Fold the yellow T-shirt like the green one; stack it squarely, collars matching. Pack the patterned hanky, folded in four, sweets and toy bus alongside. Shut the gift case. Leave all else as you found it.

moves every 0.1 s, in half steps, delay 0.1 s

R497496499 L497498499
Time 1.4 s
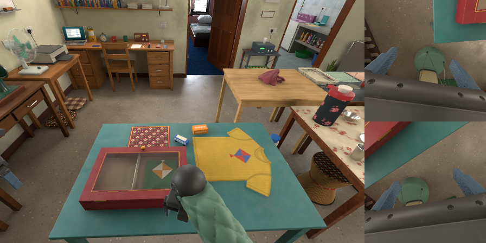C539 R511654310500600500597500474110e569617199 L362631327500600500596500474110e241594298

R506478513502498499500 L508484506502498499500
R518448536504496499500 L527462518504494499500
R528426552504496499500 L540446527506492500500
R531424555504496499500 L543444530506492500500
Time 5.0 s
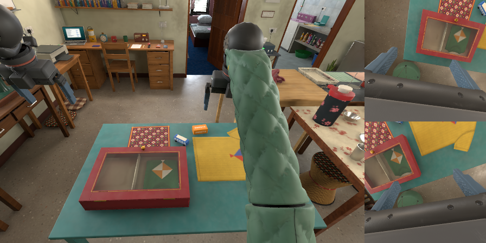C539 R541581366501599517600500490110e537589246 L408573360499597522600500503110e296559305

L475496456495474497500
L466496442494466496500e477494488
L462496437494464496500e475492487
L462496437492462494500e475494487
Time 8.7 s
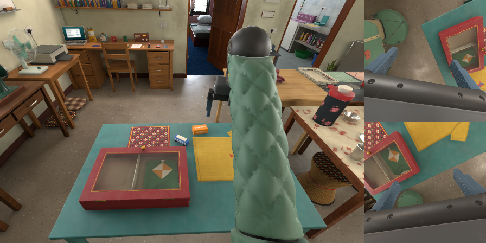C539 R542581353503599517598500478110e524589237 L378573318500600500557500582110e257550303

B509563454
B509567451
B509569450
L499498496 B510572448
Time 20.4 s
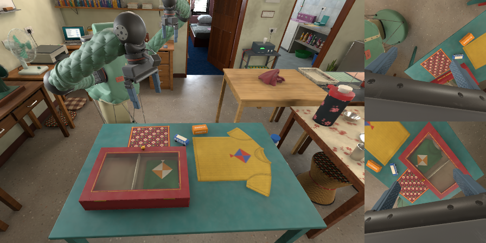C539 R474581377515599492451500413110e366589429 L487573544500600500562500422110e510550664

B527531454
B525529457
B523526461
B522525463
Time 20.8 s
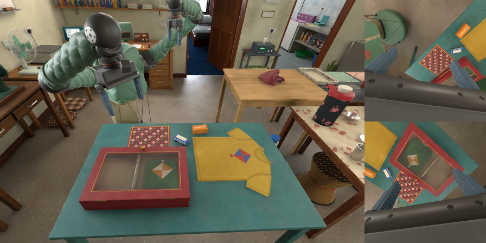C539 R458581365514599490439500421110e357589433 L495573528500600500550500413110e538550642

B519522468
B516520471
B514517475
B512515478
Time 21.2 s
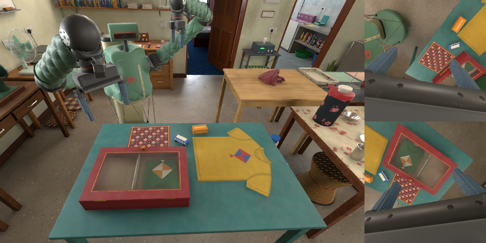C539 R447581359513599489432500427110e353589436 L498573518500600500542500409110e551550628

B510511483
B508509487
B505506491
B502504495
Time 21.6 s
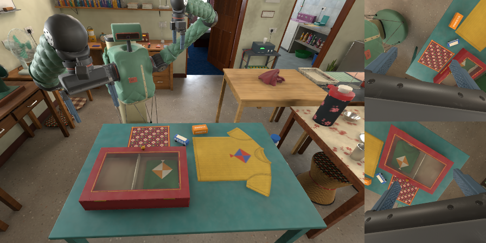C539 R441581356512599488428500430110e351589437 L500573513500600500538500407110e556550621

B501503498
B502506497
B505513492
B507521488
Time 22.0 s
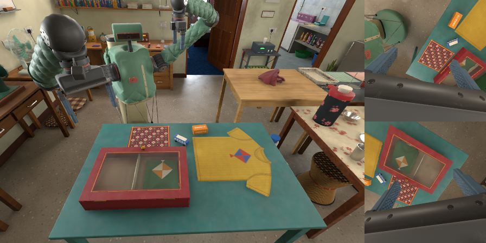C539 R439581357512598488428501431110e351589438 L500572513500600500537500407110e558550621

B509528485
B512535482
B515540478
B517546474
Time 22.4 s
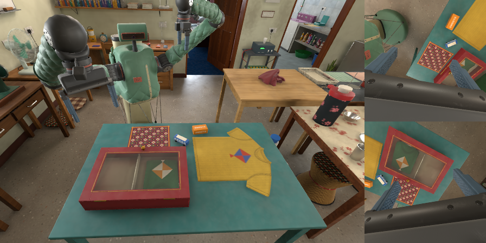C539 R441581358512599487425500434110e356589442 L508573511500600500533500406110e570551617

B518552471
B520557469
B522561467
B524565464
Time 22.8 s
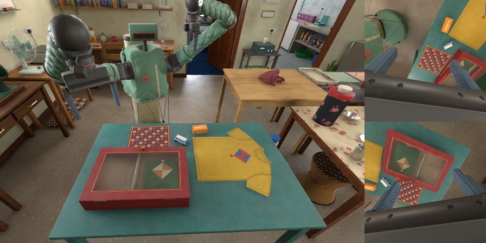C539 R441581360511599487420501440110e364589451 L520573507500600500525500403110e591550608

B525568462
B525568463
B525570462
B525570461
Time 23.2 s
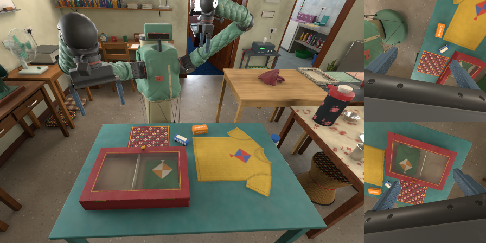C539 R444581364509599485413500451110e379589465 L540573500500600500513500401110e625550589

B526569461
B526570461
B525568463
B524566464
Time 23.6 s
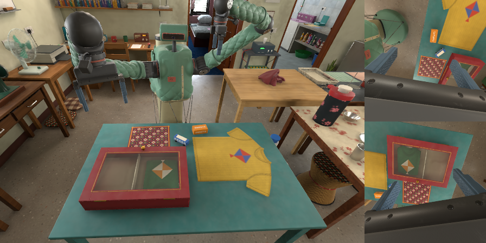C539 R445581367507599484408500461110e393589475 L557573492500600500502500400110e651550571

B523562466
B521559468
B519553471
B517548473
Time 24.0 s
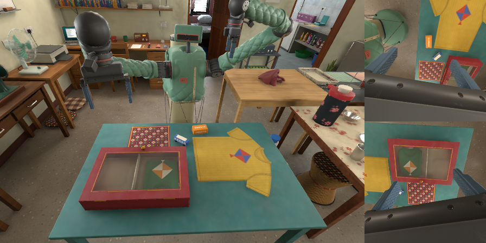C539 R449581369505599484405500470110e405589482 L571573483500600500492500400110e672550553

B515542476
B512536480
B511530484
B508523488
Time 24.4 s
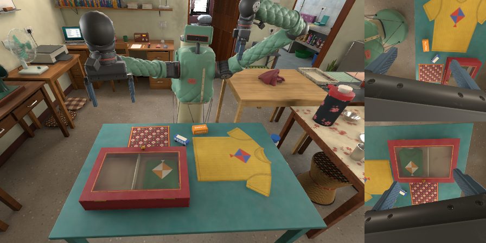C539 R450581371504599484403500475110e412589485 L579573477500600500486500401110e681550543

B505515492
B503508495
hold
hold
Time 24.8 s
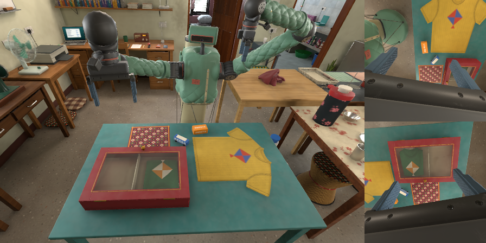C539 R451581372504599483402500478110e416589487 L583573474500600500484500401110e687550537

hold
hold
hold
hold
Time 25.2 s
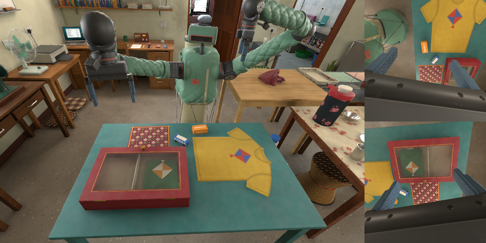C539 R450581372504599483402501478110e416589486 L582573474500600500484500401110e687550537

hold
hold
R520512508500510500496e508496498 L513516487500516500496
R540528514502518499493e502498499 L522534472500532500493
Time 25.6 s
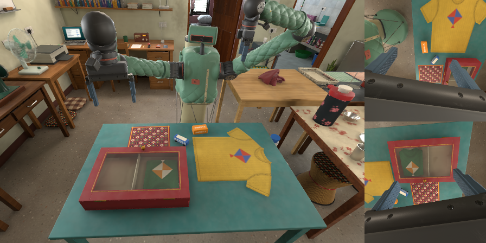C539 R450581372504599483402500478110e416589486 L582573474500600500484500401110e687550537

R551536515504522499500 L529544461500540500500
R553536514504524499493 L529542461500540500491
R547536516503524497500 L527544462500538500500
R545534517501522497496 L526540464500538500496
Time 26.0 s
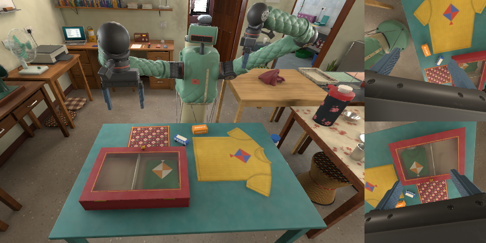C539 R459588374502599485400501493100e414590488 L587581467500600500459500409100e691558532

R546534519501524497500 L524540465500540500500
R548534518504524499497 L526542464500540500496e511542469
R547536514504522499500 L526542464498538501500e510540472
R547536514504522499496 L526540464498538501497e510542472
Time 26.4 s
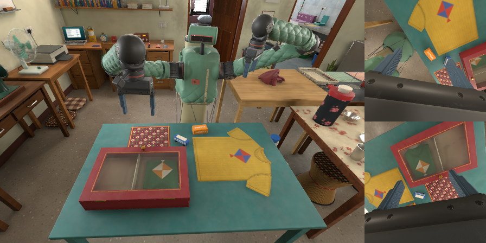C539 R468596377501599486401502510093e412593487 L592590458500600501435501424092e694567526

R547534516503522497500 L526540464500538500500e509544470
R547534516503522497497 L526540464500540500496e507542470
R545536517502524499500 L526542462500540500500
R545536515502524499496 L526540462500538500497
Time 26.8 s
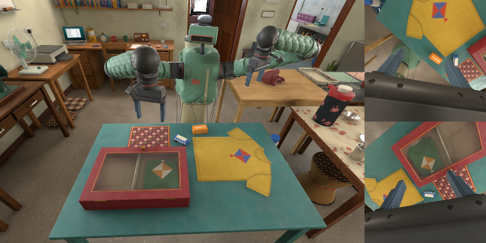C539 R478604380500599488404503526086e413596485 L598599450500600500416500445085e697574522

R547536516503524497500 L526542464500538500500
R547536514503522497496 L526540464500538500496
R547536516504522499500 L526542462498540501500
R545534515504522499497e524510482 L524540463498540501497e501534477
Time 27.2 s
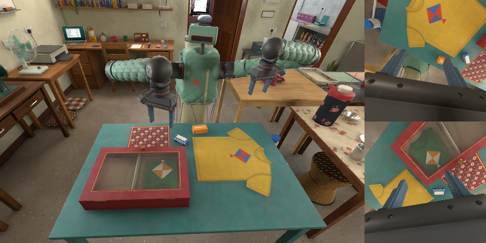C539 R488614383499600490410503544078e415599483 L604610441500600501404500474078e700585518

R547536516504524499500 L524542463500540500500e499532479
R545534517501524497496 L524540465499538498496
R547538516501524497500 L526542462500538500500
R545536515504524499497 L526540462498540501497
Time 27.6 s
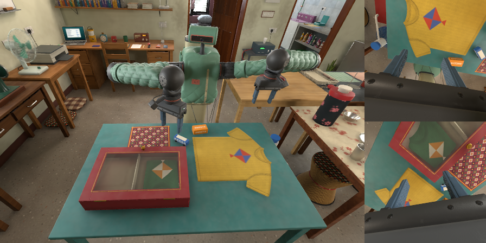C539 R497621385498600492418503557071e417600481 L608618434500600501400500499071e701589516

R545536515504522499500 L526542462498540501500
R547536516501522497496 L524540465500538500496
R545536517501522497500 L522540465500538500500e493530477
R545536517504524499497 L524540463499540498497e493528477
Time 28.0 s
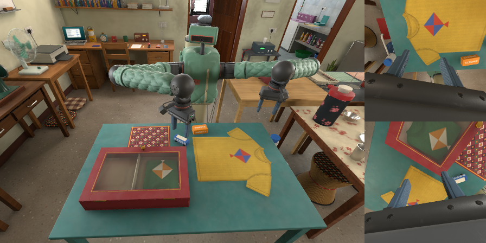C539 R506629388498600494429503570064e419602479 L614627426499600501404499527064e702596513

R545536515504524499500 L526540462497540499500e493530477
R545534515503524497496 L524540463500538500496e493532477
R545536515503522497500 L524542463500538500500e490532476
R545536515501522497497 L521540462500540500497
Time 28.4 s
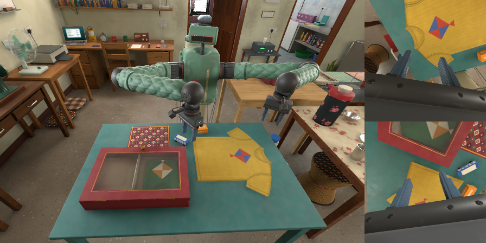C539 R516637391498600497442502581057e423604476 L619636418500600501415499553057e703602511

R545536515502524499500 L522540463498540501500
R543534515504524499496 L522540463498538501496
R547536516504522499500 L524540463497540499500
R542538514501522497500 L522542465499538498500
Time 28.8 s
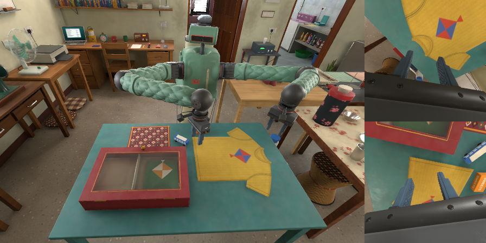C539 R527646394499600500458500591050e429608472 L625646408499600501436499577050e702609508

R527550510501520497500e520524485 L515552476500534500500e489528480
R508562506500518500496 L509564489500530500496e495534485
R499570504500518500500 L506568494497528499500e498536488
R501570502499516498500 L506568494497526499500e498538488
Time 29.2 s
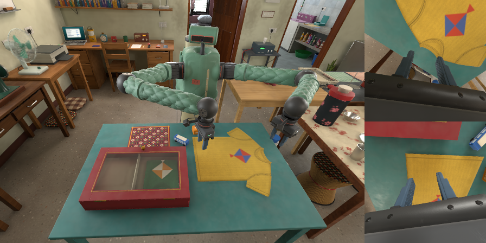C539 R532656395499600500470500595046e430610471 L629657404500600501455499589046e702613507

R501572502499516498500 L506570494500526500500e495540485
R501570502500516500496 L506572494500528500496e492540482
R501572502500516500500 L506572494500528500500e493536485
R501572502500516500500 L504570494500528500500
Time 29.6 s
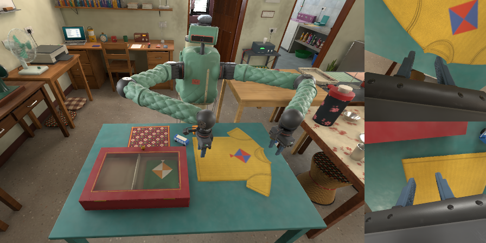C539 R533672395500600500482500598042e429617470 L630672402500600500473500596042e704620506

R501570502500516500500 L504568494500526500500
R501566504500516500500 L504566494500524500500
R501540502 L503540497498516501500
R499514503 L501512502498506501497
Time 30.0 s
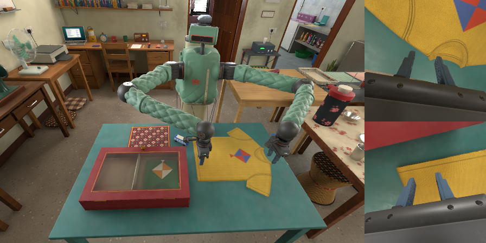C539 R533687395500600500494500600042e430624468 L632687400500600501492499600042e704627505

L499494503499500498497
L499494503499500498500
hold
hold
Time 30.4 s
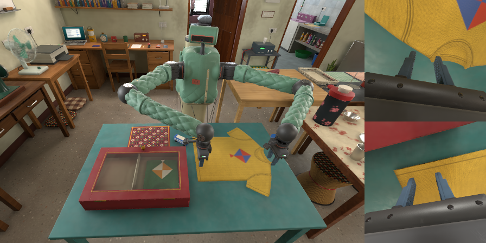C539 R533689395500600500495500600042e429625468 L632690400500600500495500600039e704628505

hold
hold
L497494503
hold
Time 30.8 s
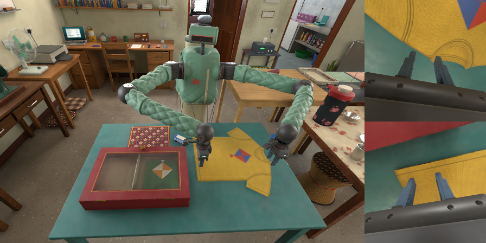C539 R533689395500600500495500600042e429625468 L632690400500600500495500600039e704628505

hold
L496496501
R496496501 L496496499
L496496499
hold
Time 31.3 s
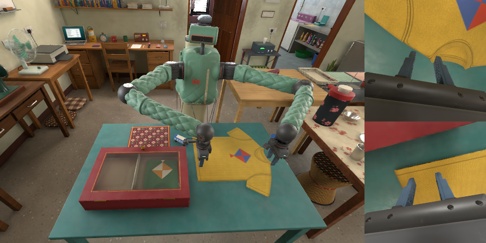C539 R533689395500600500495500600042e429625468 L632689400500600500495500600039e704628505

hold
R498518501 L497516503
R496540501 L497536503e489522487
R496554499499502498500 L498550501e489526487
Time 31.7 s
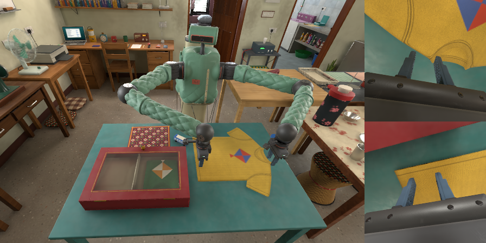C539 R533691395500600500495500600042e429627468 L632692400500600500495500600039e704629504

R496550499 L498546501501500502500e489526487
R496532501 L499530503e490518489
R499516503 L499514503
R499506503 L497504503
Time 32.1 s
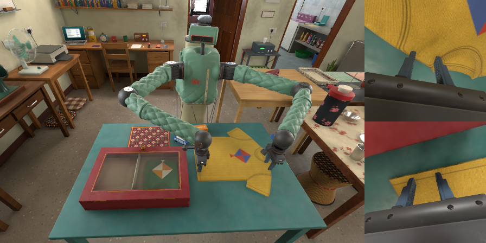C539 R532700395500600500496500600042e429631468 L632700400499600501495499600039e704632504

R499506503 L497504503
R498506501 L498506501
R498506501500500500497 L498506501
hold
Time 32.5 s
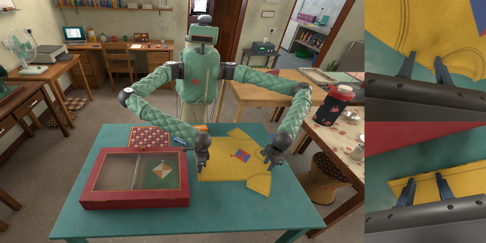C539 R533702395500600500496500600042e429632468 L632702400499600500495500600039e703632504

L499500503
hold
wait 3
R499502503500500500495 L499500503499500498495
hold
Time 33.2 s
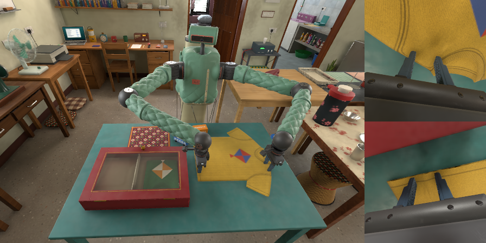C539 R533702395500600500496500600036e429632468 L632702400500600500495500600039e703632504

L499500503500500500500
hold
hold
hold
R499502503500500500494 L498500501500500500495
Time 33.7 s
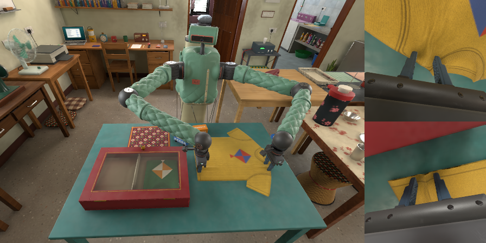C539 R533702395500600500496500600034e429632468 L631702400500600500495500600034e703633504

hold
hold
L499500503
R496502501500500500495 L499500503499500498494
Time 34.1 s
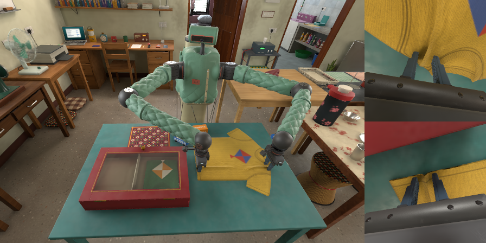C539 R533702395500600500496500600029e429632468 L631702400499600500495500600029e703633504

hold
L499500503500500500500
R499502503
R499502503500500500495 L499500503500500500496
